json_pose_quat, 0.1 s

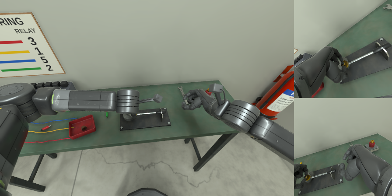R 455 -136 1002, 26 72 -64, 94 -34 0, 5, tips 17 33 106, 18 62 108, 7 44 74, -10 41 66, -21 39 59. L 446 77 925, 0 -1 -100, -97 -24 0, 8, tips 18 -30 106, 18 -63 108, 6 -43 74, -10 -40 66, -21 -39 59. Head 2 45. Camera 86 2 1406, 69 2 -72, 3 -100 0
{"right": {"position": [0.455, -0.136, 1.002], "rotation": [0.241, -0.742, -0.521, -0.346], "gripper": 0.005, "thumb": [0.017, 0.033, 0.106], "index": [0.018, 0.062, 0.108], "middle": [0.007, 0.044, 0.074], "ring": [-0.010, 0.041, 0.066], "little": [-0.021, 0.039, 0.059]}, "left": {"position": [0.446, 0.077, 0.925], "rotation": [0.001, 0.788, -0.616, 0.003], "gripper": 0.008, "thumb": [0.018, -0.030, 0.106], "index": [0.018, -0.063, 0.108], "middle": [0.006, -0.043, 0.074], "ring": [-0.010, -0.040, 0.066], "little": [-0.021, -0.039, 0.059]}, "head": [0.031, 0.779]}

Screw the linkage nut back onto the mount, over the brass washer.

{"right": {"position": [0.455, -0.137, 1.001], "index": [0.018, 0.061, 0.107], "middle": [0.006, 0.044, 0.075]}, "left": {"position": [0.446, 0.077, 0.926], "rotation": [0.001, 0.785, -0.619, 0.003], "gripper": 0.007, "index": [0.018, -0.062, 0.108], "middle": [0.006, -0.043, 0.075], "ring": [-0.010, -0.040, 0.065], "little": [-0.022, -0.039, 0.059]}, "head": [0.030, 0.778]}
